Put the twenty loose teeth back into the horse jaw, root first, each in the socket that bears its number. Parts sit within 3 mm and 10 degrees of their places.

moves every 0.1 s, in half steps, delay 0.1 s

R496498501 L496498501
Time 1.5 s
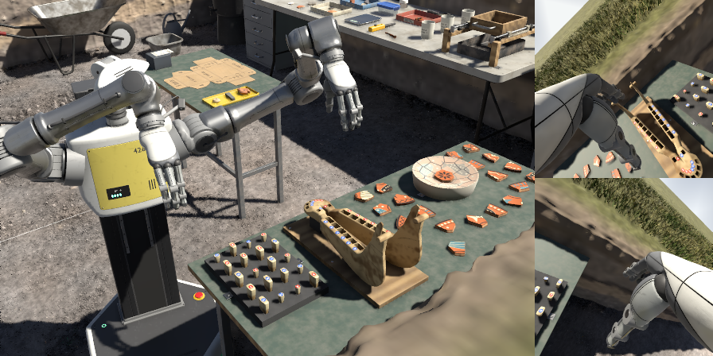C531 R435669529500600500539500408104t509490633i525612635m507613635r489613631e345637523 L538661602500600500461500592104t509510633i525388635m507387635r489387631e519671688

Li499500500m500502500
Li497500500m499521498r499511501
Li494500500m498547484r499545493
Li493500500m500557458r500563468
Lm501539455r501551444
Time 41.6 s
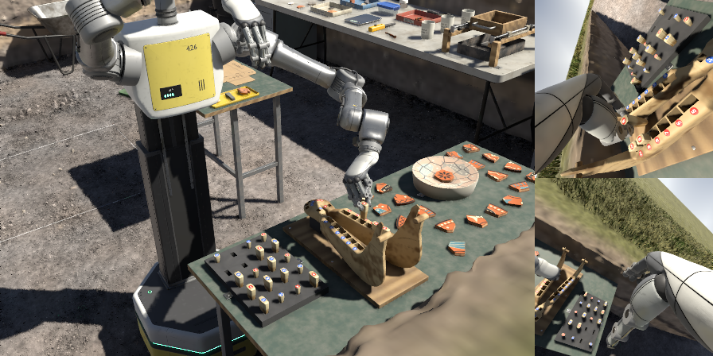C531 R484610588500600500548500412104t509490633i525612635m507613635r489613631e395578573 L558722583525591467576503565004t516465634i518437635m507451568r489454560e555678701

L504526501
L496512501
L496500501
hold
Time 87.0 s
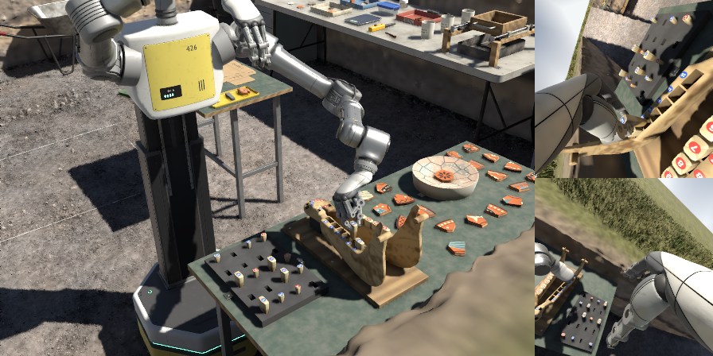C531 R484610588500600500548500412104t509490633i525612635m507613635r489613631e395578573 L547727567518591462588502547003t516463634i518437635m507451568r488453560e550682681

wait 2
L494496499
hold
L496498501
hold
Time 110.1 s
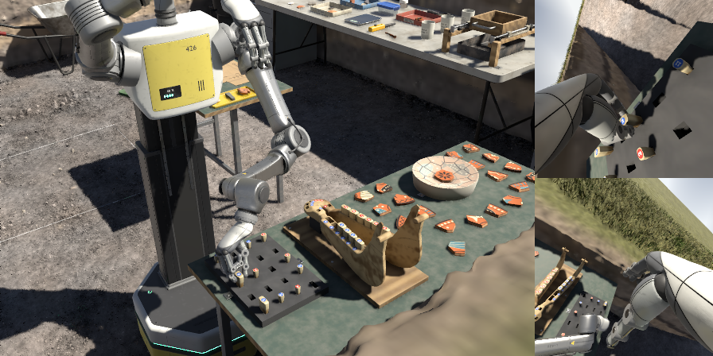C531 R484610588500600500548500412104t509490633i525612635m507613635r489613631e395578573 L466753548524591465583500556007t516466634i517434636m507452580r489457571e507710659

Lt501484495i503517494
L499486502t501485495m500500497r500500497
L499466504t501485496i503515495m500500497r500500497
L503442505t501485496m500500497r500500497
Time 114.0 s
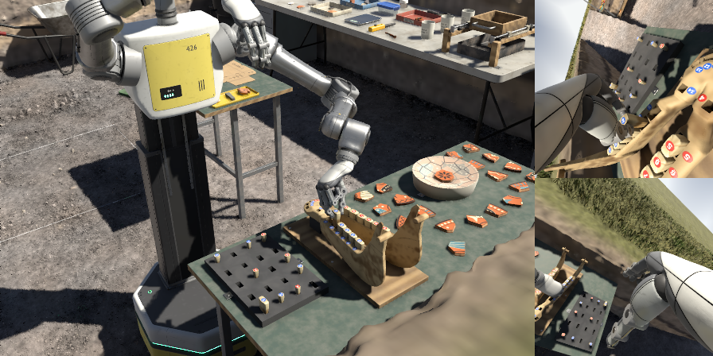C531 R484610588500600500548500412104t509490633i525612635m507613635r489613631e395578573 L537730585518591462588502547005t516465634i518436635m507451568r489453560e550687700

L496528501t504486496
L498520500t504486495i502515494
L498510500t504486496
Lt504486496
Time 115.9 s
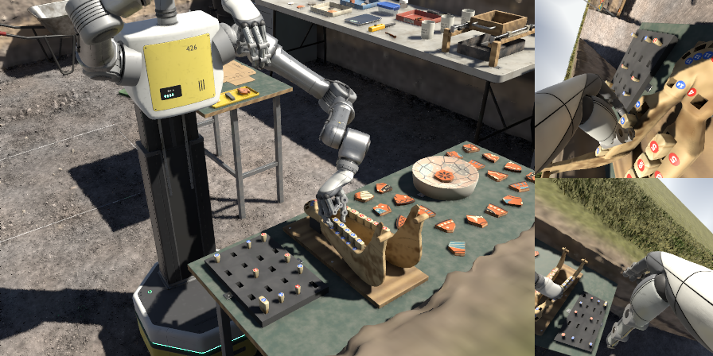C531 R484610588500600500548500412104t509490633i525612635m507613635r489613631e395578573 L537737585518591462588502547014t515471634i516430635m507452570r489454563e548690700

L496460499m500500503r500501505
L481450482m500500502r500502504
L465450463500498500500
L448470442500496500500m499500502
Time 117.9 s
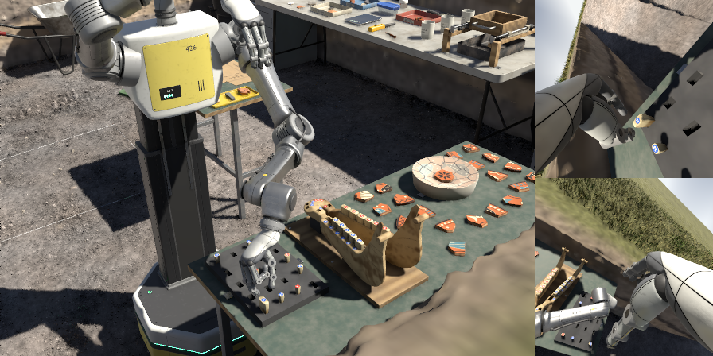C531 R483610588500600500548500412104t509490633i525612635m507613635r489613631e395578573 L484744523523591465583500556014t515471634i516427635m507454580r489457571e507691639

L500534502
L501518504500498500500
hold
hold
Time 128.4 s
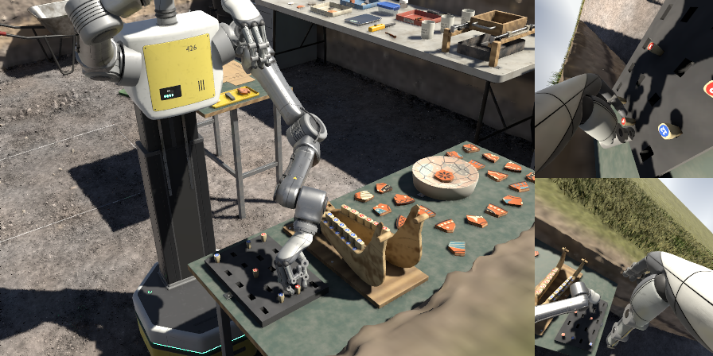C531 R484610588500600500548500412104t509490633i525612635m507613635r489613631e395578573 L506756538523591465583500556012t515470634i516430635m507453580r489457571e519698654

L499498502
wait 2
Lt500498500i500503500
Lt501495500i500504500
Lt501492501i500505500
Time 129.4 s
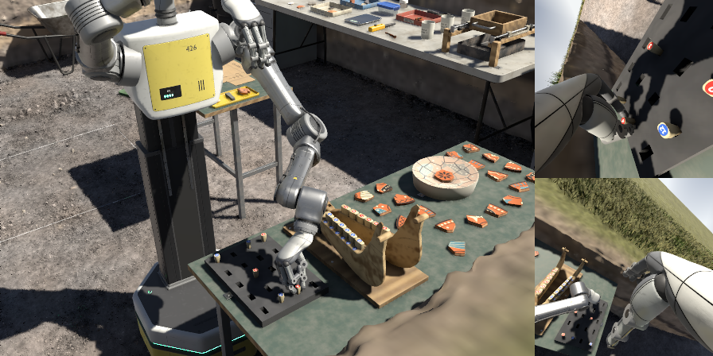C531 R484610588500600500548500412104t509490633i525612635m507613635r489613631e395578573 L506756538523591465583500556003t516464634i517436636m507453580r489457571e519698654

Lt501487496i502512495m500500496r500500497
Lt502483495i503515494
Lt501484495m500500497r500500497
L499486502t501484495m500500497r500500497
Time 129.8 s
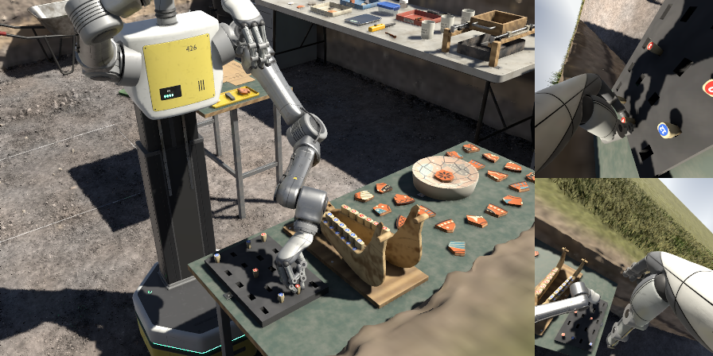C531 R484610588500600500548500412104t509490633i525612635m507613635r489613631e395578573 L506756538523591465583500556000t517461634i518438635m507453577r489457568e519698654

L499466502t501485495m500500497r500500497
L499440506t501485495m500500497r500500497
L501416512t501485495m500500497r500499497
L510412533t501485495m500500497r500499497e534488523
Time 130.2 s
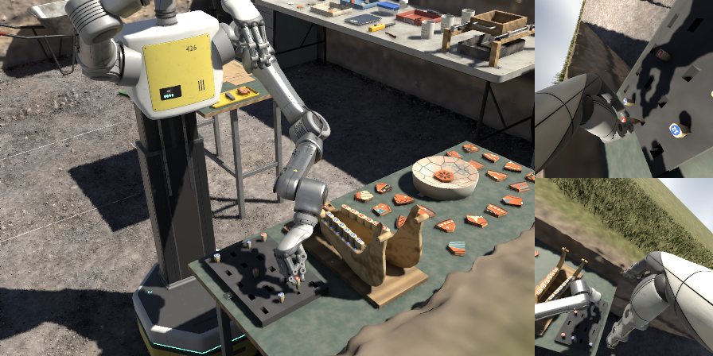C531 R484610588500600500548500412104t509490633i525612635m507613635r489613631e395578573 L507747538524591465583500556000t517461634i518438635m507453573r489456564e522697655

L521424563t501485495m500500497r500499497
L530442585t501485495m500500497r500499498
L535456597t501485495m500499497
L538466602500500502500t501485495r500498499
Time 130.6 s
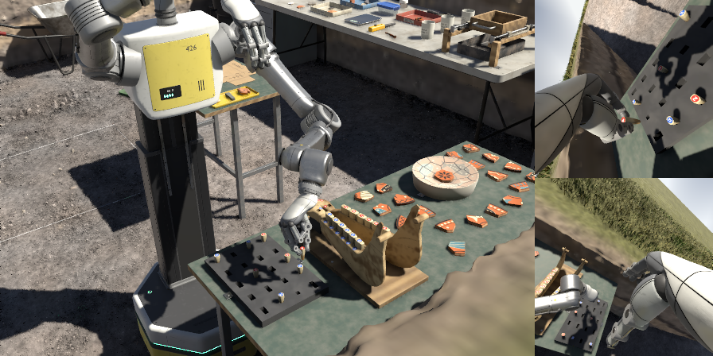C531 R484610588500600500548500413104t509490633i525612635m507613635r489613631e395578573 L511732552524590464583501556000t517461634i518438635m507453569r489455561e531696665

L538470604t502484495
L536474604t502484495
L536480604t502485495
L537486606t502485494
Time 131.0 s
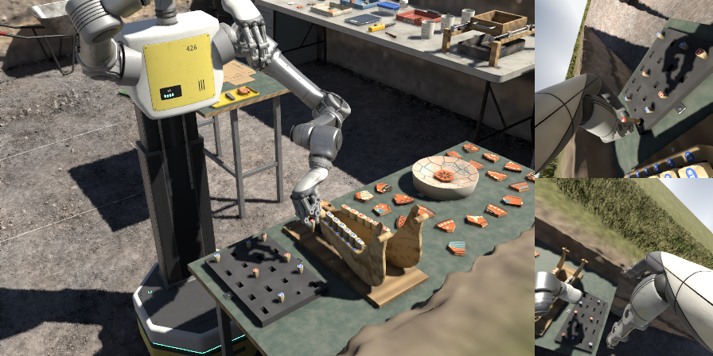C531 R484610588500600500548500413104t509490633i525612635m507613635r489613631e395578573 L520726574523590464583501556000t517461634i518438635m507452568r489453560e542695686

L537490606
L537494606500500502500e520480604
L537498606e515476607
L534506601e509472603
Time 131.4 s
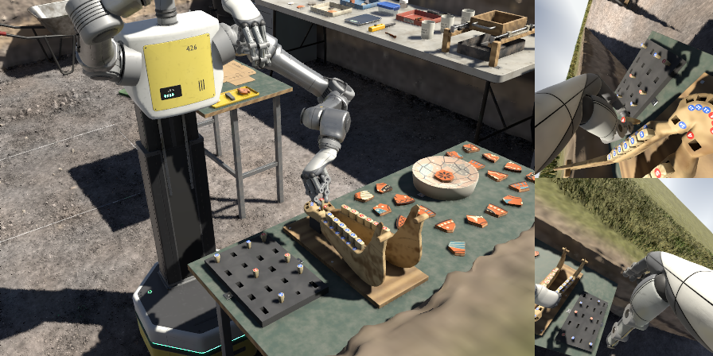C531 R484610588500600500548500413104t509490633i525612635m507613635r489613631e395578573 L528724597523590463583502556000t517461634i518438635m507452568r489453560e548691709

L531516591
L522526567
L510534533
L502530508
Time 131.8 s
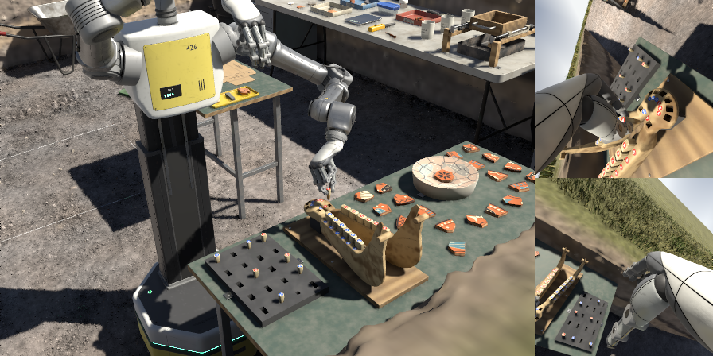C531 R484610589500600500548500413104t509490633i525612635m507613635r489613631e395578573 L534728613523590463583502556000t517461633i518438635m507452568r489453560e549686730

hold
hold
hold
L497498503
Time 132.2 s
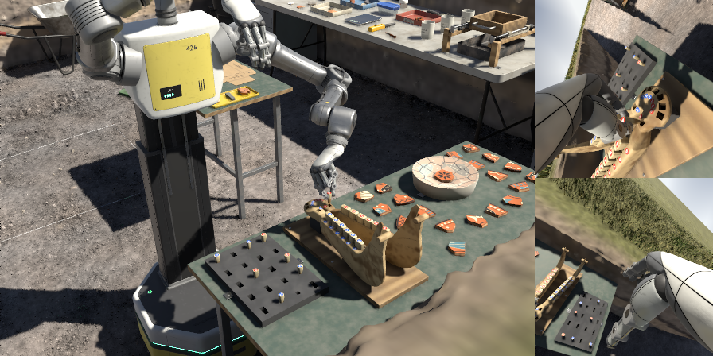C531 R484610588500600500548500412104t509490633i525612635m507613635r489613631e395578573 L535731613522590464583502556000t517461633i518438635m507452568r489453560e548687731

hold
hold
L496498499
hold
hold
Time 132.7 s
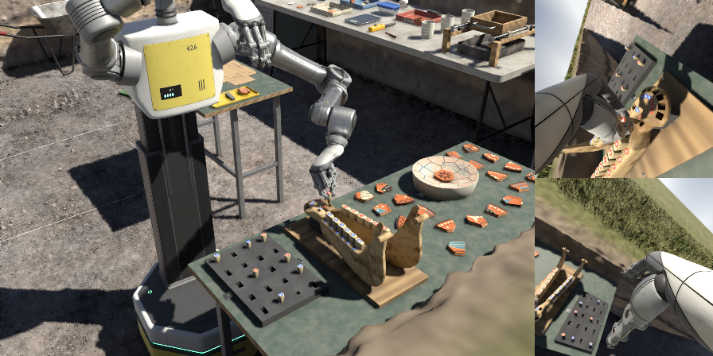C531 R484610588500600500548500413104t509490633i525612635m507613635r489613631e395578573 L534731614522590464583502556000t517461633i518438635m507452568r489453560e548687731

hold
L499502502499500502500
L502506501497500505500
L502514500
L498520500
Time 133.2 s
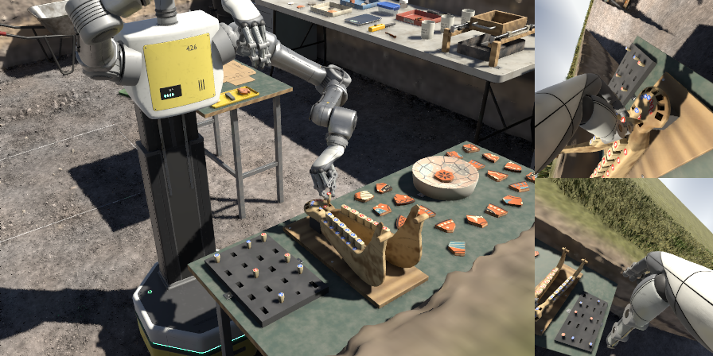C531 R484610588500600500548500412104t509490633i525612635m507613635r489613631e395578573 L535732614521591463583504556000t517461633i518438635m507452568r489453560e548687731

L496520501
L496518501
L496514501
L499510502
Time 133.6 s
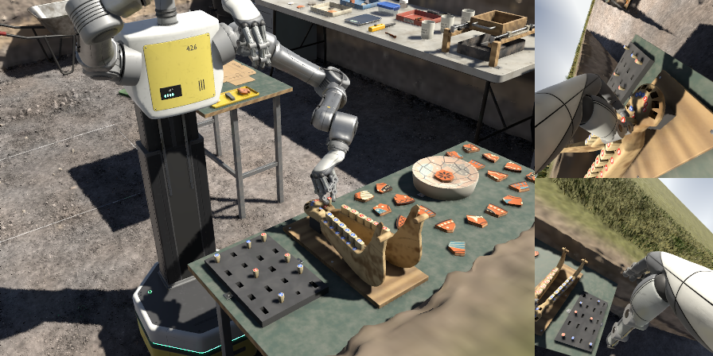C531 R484610588500600500548500412104t509490633i525612635m507613635r489613631e395578573 L535736613520591463583505556000t517461633i518438635m507452568r489453560e546689731

hold
hold
hold
Lt501492498i500507498
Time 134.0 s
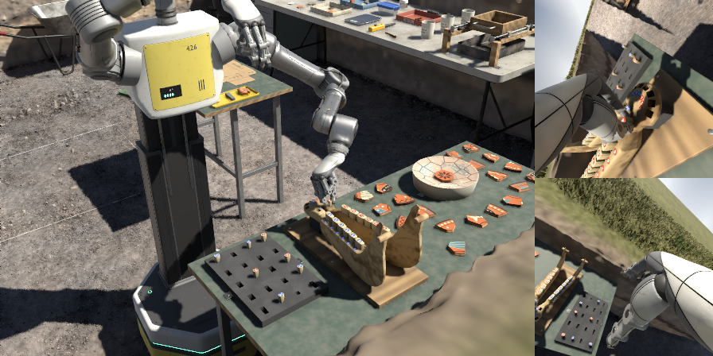C531 R484610588500600500548500412104t509490633i525612635m507613635r489613631e395578573 L535738613520590463583505556000t517461633i518438635m507452568r489453560e546690731

Lt500501500i500501500
Li500499500
hold
Lt500500499i500499500
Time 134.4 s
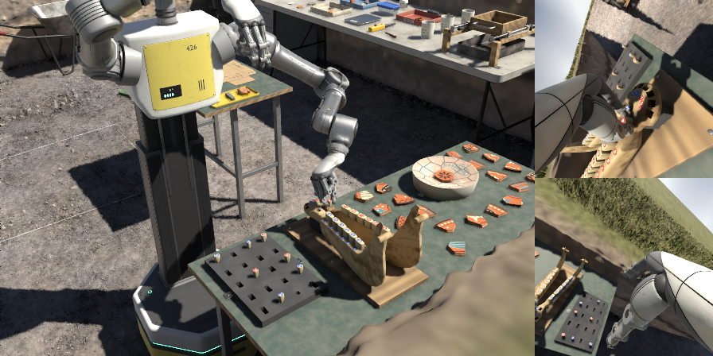C531 R484610588500600500548500412104t509490633i525612635m507613635r489613631e395578573 L535738614520591463583504556002t516463634i518436635m507452568r489453560e546690731

Lt500501500
Lt499504500i500496500
hold
Lm500500502r500501502
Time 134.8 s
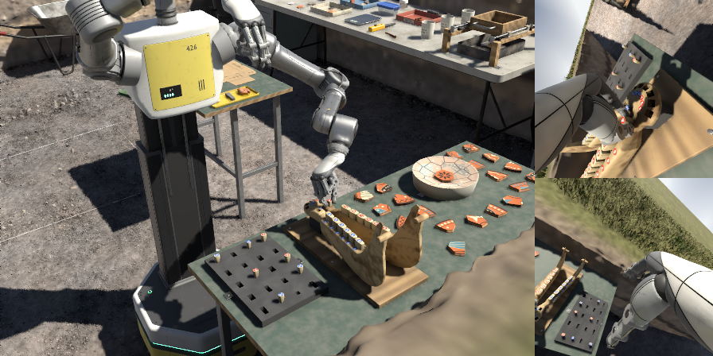C531 R484610588500600500548500412104t509490633i525612635m507613635r489613631e395578573 L535738614520591463583504556006t516465634i518434635m507452568r489453560e546690731

Lt500502500i499498500m500501505r500502506
L496486501t500502501m500501504r500503507
L496466501i499499500m500501507r500502507
L482452494t500501500i499499500m500500505r500501505
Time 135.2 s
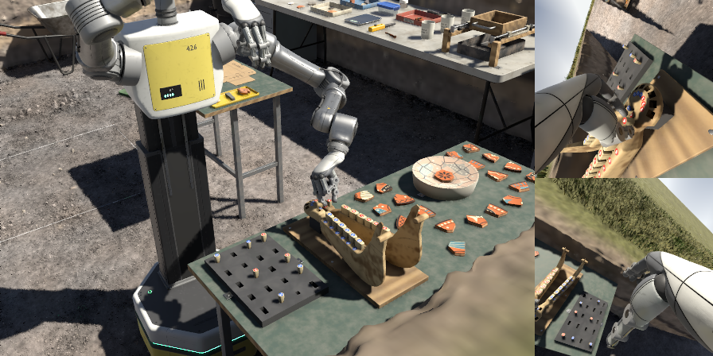C531 R484610588500600500548500412104t509490633i525612635m507613635r489613631e395578573 L535736614520590463583505556010t516468634i517431635m507453572r489456567e546689731

L451450483t500501500m500499504
L424464472502500500500m500500502e488534458
L406488464m500500502r500500501
L396506460501500498500m500500502
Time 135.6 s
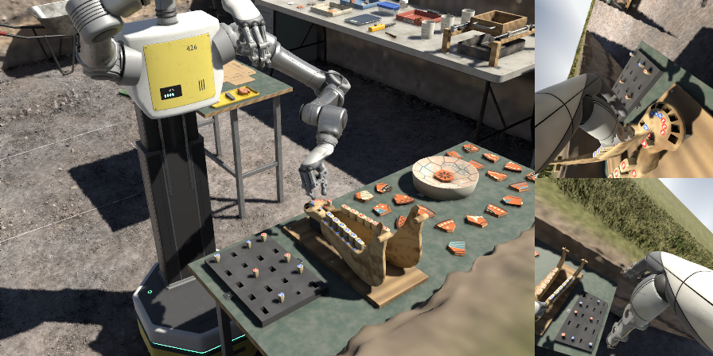C531 R484610588500600500548500412104t509490633i525612635m507613635r489613631e395578573 L523728609521591463583504556011t515469634i516429635m507453577r489457571e546691727

L394514461m500500502
L394518461500500498500m500500502
L395524463500500498500
L397528462500500498500e432560438
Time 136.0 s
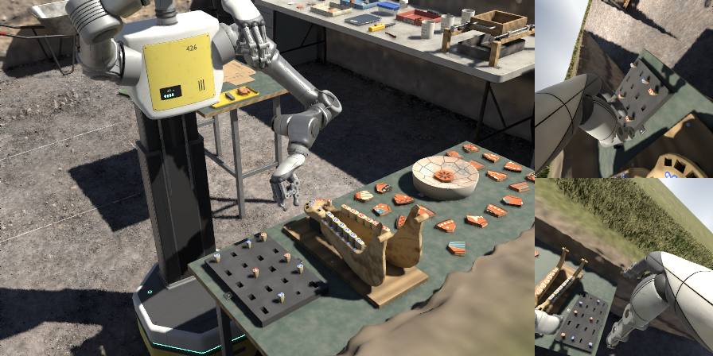C531 R484610588500600500548500412104t509490633i525612635m507613635r489613631e395578573 L501732600522591464582502557012t515469634i516429635m507453580r489457571e537704713

L399534464e427556441
L402540465501500498500e428550447
L406546466e428542453
L422556473
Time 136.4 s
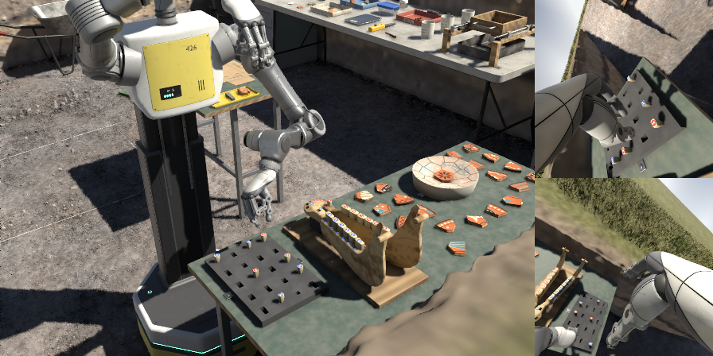C531 R484610588500600500548500412104t509490633i525612635m507613635r489613631e395578573 L480740592524591465582500557012t515469634i516429635m507453580r489457571e522716701

L449566483
L476564493
L494550499
L499528502
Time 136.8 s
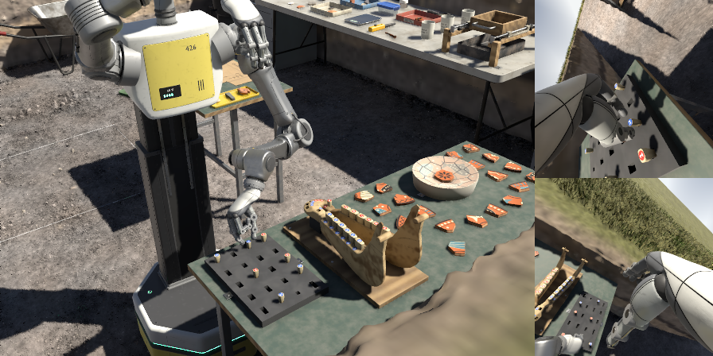C531 R484610588500600500548500412104t509490633i525612635m507613635r489613631e395578573 L471753589524591465582500557012t515469634i516429635m507453580r489457571e511722697

L500510502
hold
hold
hold
hold
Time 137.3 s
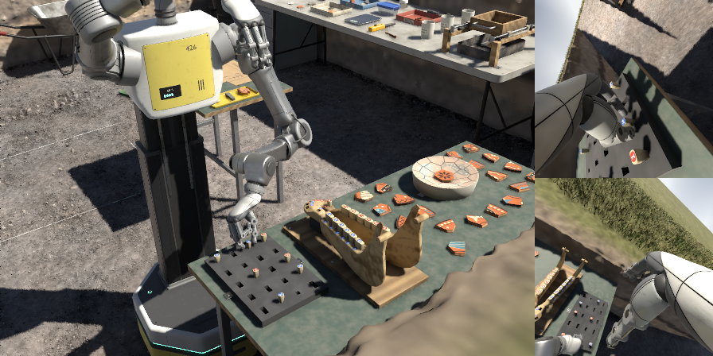C531 R484610588500600500548500412104t509490633i525612635m507613635r489613631e395578573 L471756589524591465582500557012t515469634i516429635m507453580r489457571e511722699

hold
L500498502
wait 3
Lt500496500i500504500
Lt501495500i500505500
Lt501495500i501505500
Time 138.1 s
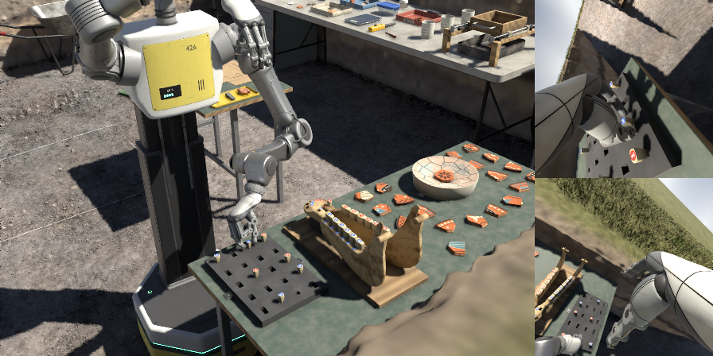C531 R484610588500600500548500412104t509490633i525612635m507613635r489613631e395578573 L471756589524591465582500557010t515468634i516430636m507453580r489457571e511722699

Lt501496500i501505500
Lt501496500i501505500
Lt500497499i500504499
Lt501491497i501509497m500500498r500500498
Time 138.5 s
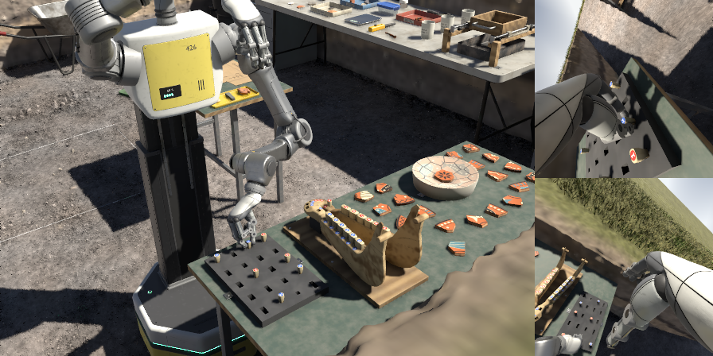C531 R484610588500600500548500412104t509490633i525612635m507613635r489613631e395578573 L471756589524591465582500557002t516463634i517436636m507453580r489457571e511722699

Lt501485495i502515494m500500496r500500497
L499490502t502484494i503515494r500500497
L499472502t501484494i503515494m500500497r500500497
L500448502t501484494m500500497r500500497
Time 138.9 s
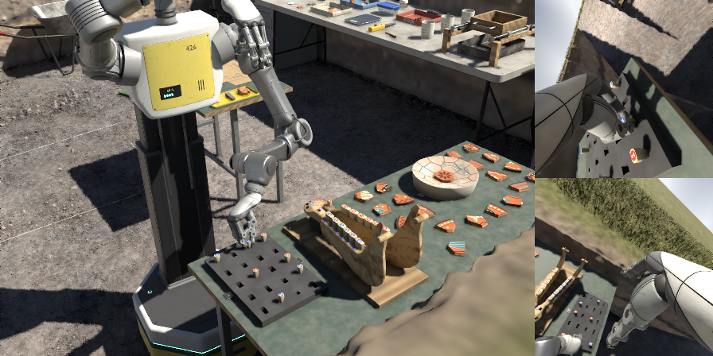C531 R484610588500600500548500412104t509490633i525612635m507613635r489613631e395578573 L471755589524591465582500557000t517461634i517438635m507453577r489456568e511722699

L504428501t501485495m500500497r500500497
L518420506t501485495i502516494m500500497r500499497
L540424515t501485495m500500497r500499497e544476494
L563436522t501485495m500500497r500499497e554470512
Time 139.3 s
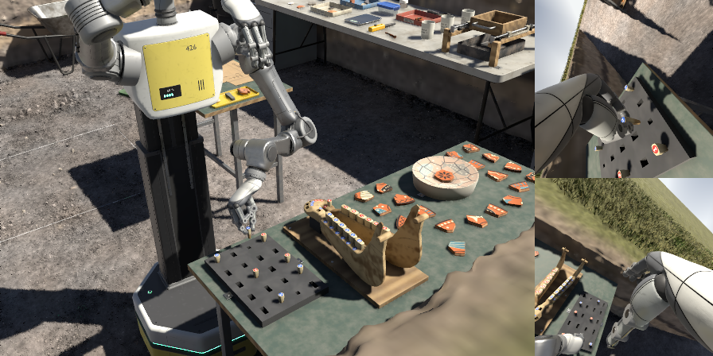C531 R484610588500600500548500412104t509490633i525612635m507613635r489613631e395578573 L473742589524591465582500557000t517461634i518438635m507453573r489456565e516719696

L581452529t501485495m500500497r500499497e562464529
L589462531t501485495m500500497
L590470533t501484495m500499498r500499499
L590474533500500502500t501484495m500499498r500499499
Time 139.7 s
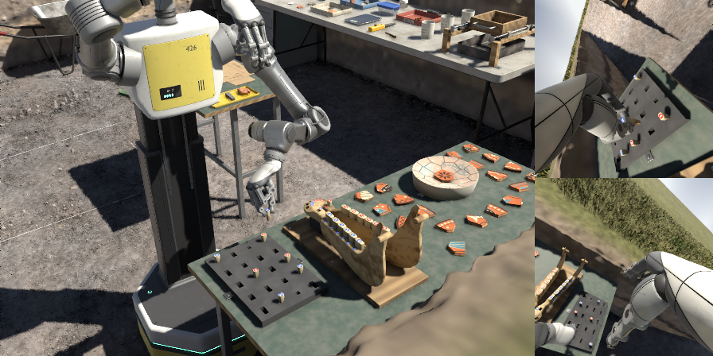C531 R484610588500600500548500413104t509490633i525612635m507613635r489613631e395578573 L490731595523591465583501557000t517461634i518438635m507453569r489455561e528712701

L590478533t501484495
L592482532500500500500t501485495e545452553
L592486532t501485495
L583496530t501485495
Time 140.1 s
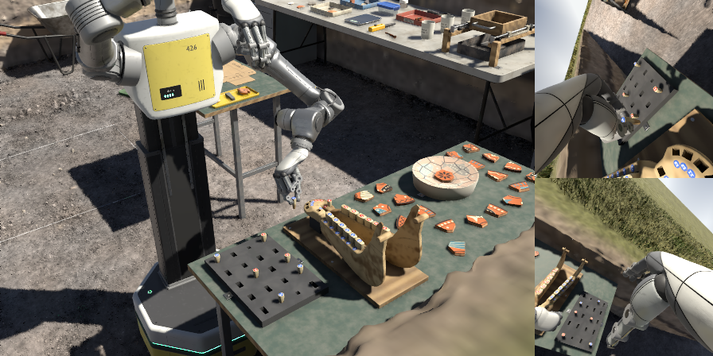C531 R484610588500600500548500412104t509490633i525612635m507613635r489613631e395578573 L510726602523591464583502556000t517461634i518438635m507452567r489454560e540701713

L571510525500500500500t501485495
L547522518t501485495
L521528510t501485495
L502522501t501485495
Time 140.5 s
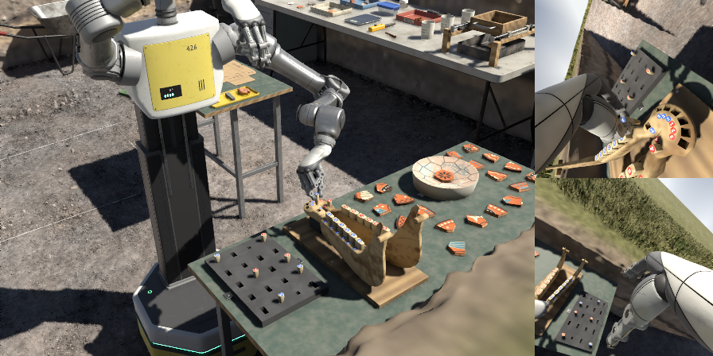C531 R484610588500600500548500412104t509490633i525612635m507613635r489613631e395578573 L525728607522591464583502556000t517461634i518438635m507452567r489454560e545693723

L496510501t501484495
Lt501484494
Lt501484494
Lt501485494
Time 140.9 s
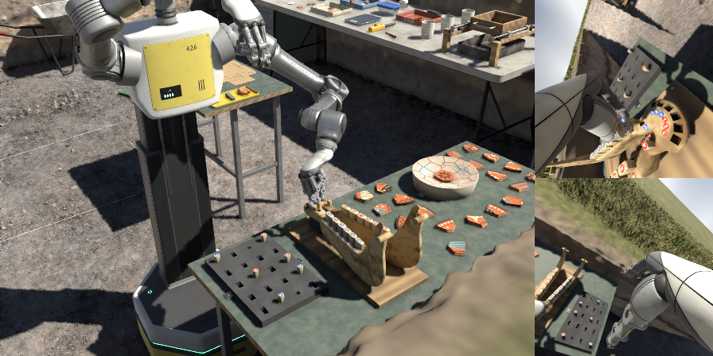C531 R484610588500600500548500412104t509490633i525612635m507613635r489613631e395578573 L526731607522591464583502556000t517461634i518438635m507452567r489454560e545694723

Lt501485495
Lt501485495
L496498499t501485495
Lt501484495
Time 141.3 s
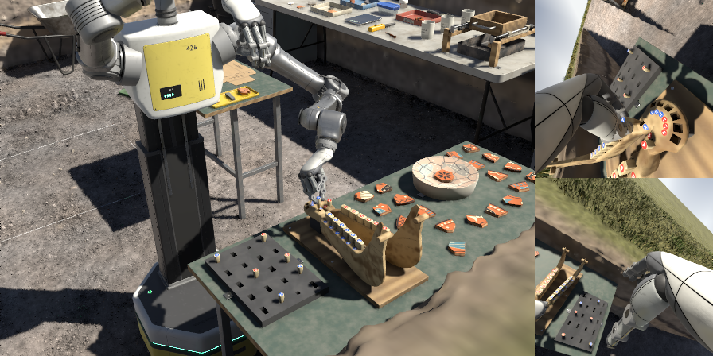C531 R484610588500600500548500412104t509490633i525612635m507613635r489613631e395578573 L526731607522591464583502556000t517461634i518438635m507452567r489454560e545694723

Lt501484495
L496498501t501484495
Lt501485494
Lt501485494
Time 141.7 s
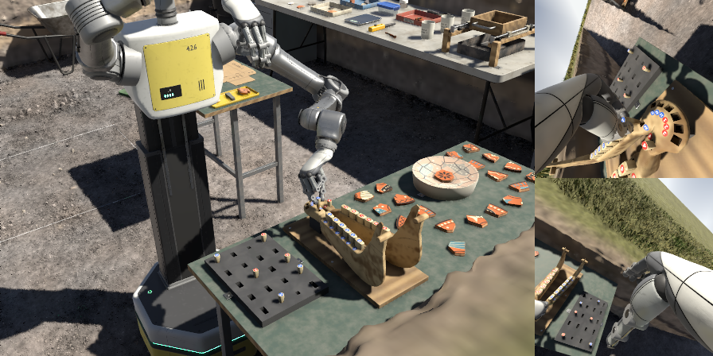C531 R484610588500600500548500412104t509490633i525612635m507613635r489613631e395578573 L526731607522591464583502556000t517461634i518438635m507452567r489454560e545694723

L499504502498500500500t501485495i502515494
L500512502497500503500t501485495
L499516502t501485495
L498518500t501484494
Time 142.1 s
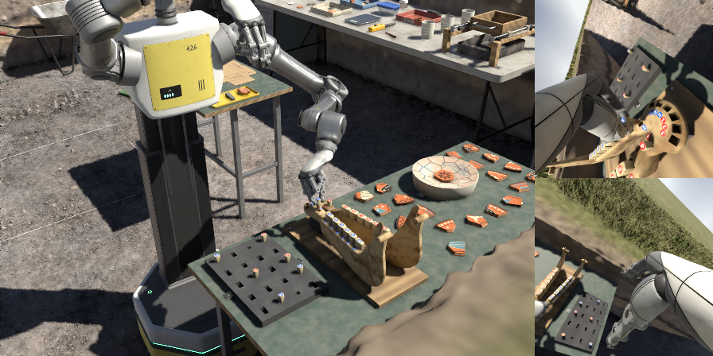C531 R484610588500600500548500412104t509490633i525612635m507613635r489613631e395578573 L526733607521591463583503556000t517461634i517438635m507452567r489454560e544695724

L498518500t501484494
L498516500t501484494
L496512501t501485495
L496508501t501485495i503516494
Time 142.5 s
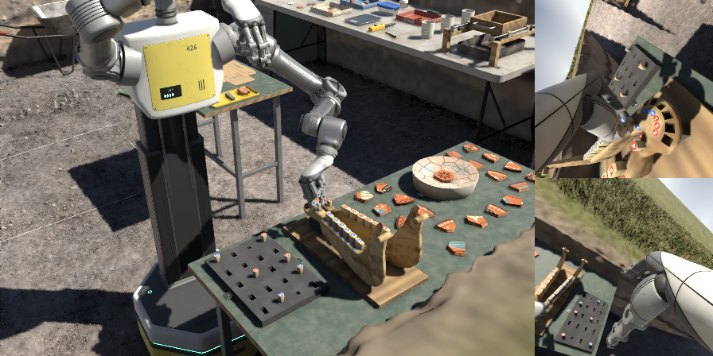C531 R484610588500600500548500412104t509490633i525612635m507613635r489613631e395578573 L526737607521591463583504556000t517461634i517438635m507452567r489454560e543696724

Lt501485495
L499500502t501484495
Lt501484495
Lt501485495
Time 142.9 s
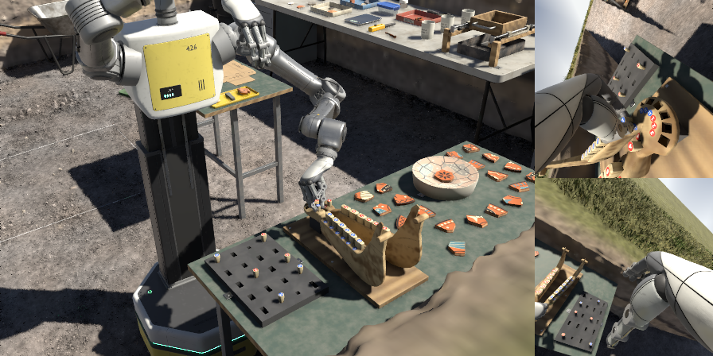C531 R484610588500600500548500412104t509490633i525612635m507613635r489613631e395578573 L526738607521590463583504556000t517461634i518438635m507452567r489454560e542697725

Lt501488496i502512496
Lt500496499i500504499
Lt500501500i499500500
Li500500499
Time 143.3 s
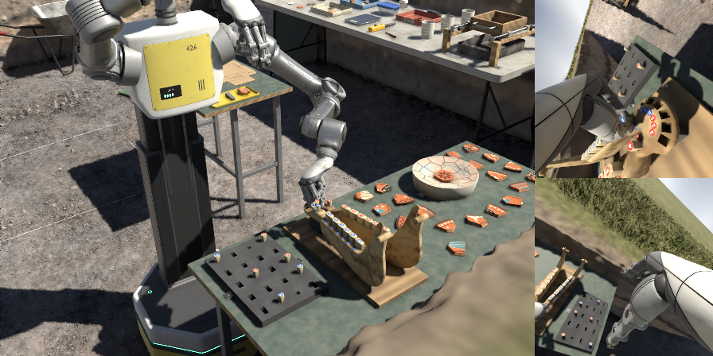C531 R484610588500600500548500412104t509490633i525612635m507613635r489613631e395578573 L526738607521590463583504556000t517461634i518437635m507452567r489454560e542697725

Lt500501500i500499500
hold
Lt500503500i500497500
Lt499506500i500494500m500501503r500501503
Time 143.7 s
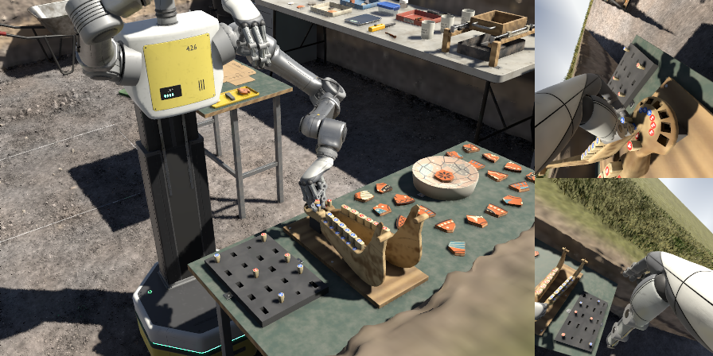C531 R484610588500600500548500412104t509490633i525612635m507613635r489613631e395578573 L526738608521591463583504556003t516463634i517436636m507452567r489454560e542697725

Li499495500m500501504r500501506
Li499497500m500501508r500501507
Lt500502500i499499500m499499505r500501506
Lm499500503r500501505
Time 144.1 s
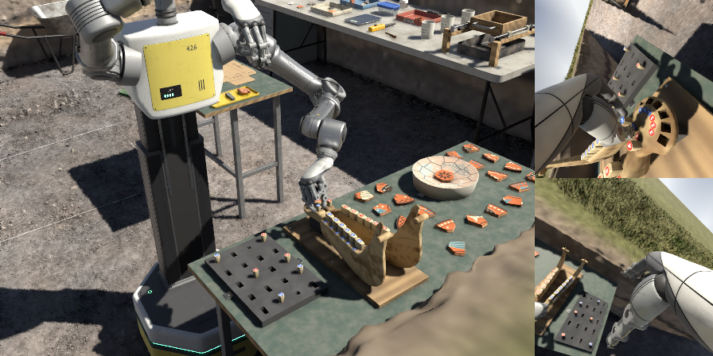C531 R484610588500600500548500412104t509490633i525612635m507613635r489613631e395578573 L526738607521591463583504556011t515468634i517430635m507453572r489455566e542697725

L498494500m500500502r500501503
L496476501500498500500m500500502r500501502
L493456497500496502500m500500502e506494490
L484448483502488510500m500500502e500506475
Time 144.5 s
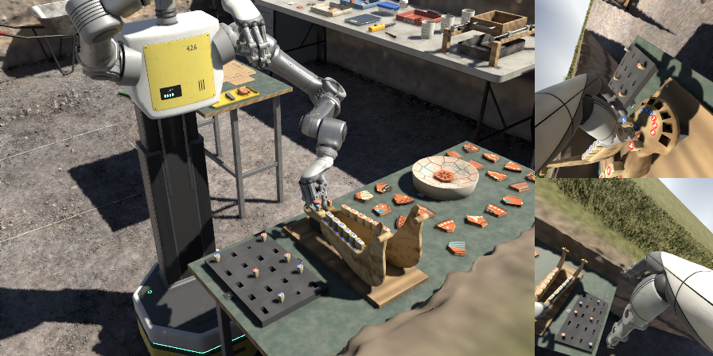C531 R484610588500600500548500412104t509490633i525612635m507613635r489613631e395578573 L526736607521591463582504557012t515469634i516430636m507453576r489456571e543696725

L470452468504478519500m500500502
L461470458505472523500m500500502
L459492454505470523500m500500502
L459502454505470521500m500500502
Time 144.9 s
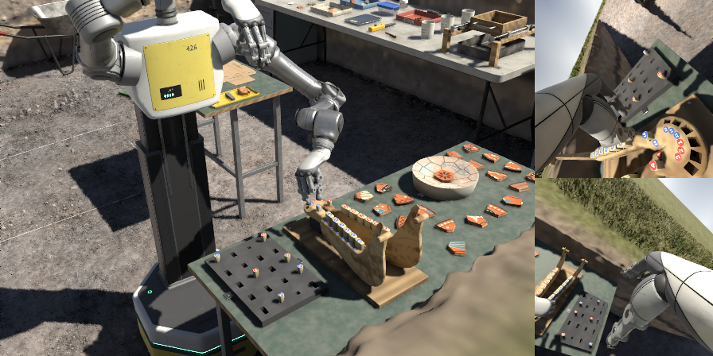C531 R484610588500600500548500412104t509490633i525612635m507613635r489613631e395578573 L520728602515594468572511568012t515469634i516430636m507453578r489457571e541700718

L459502456503470522500
L462502460503472522500
L464504461503472524500
L464504461503472524500
